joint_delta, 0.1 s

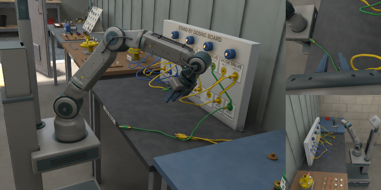R joints 28 31 -27 75 25 109 -152, 421 -285 162, -15 54 -83, 99 15 -8, 28. Torso joints 330. Base. Camera -189 -1175 604, 44 82 -37, 89 -46 4

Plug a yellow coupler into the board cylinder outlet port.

R557548592457431494434500 B500500500
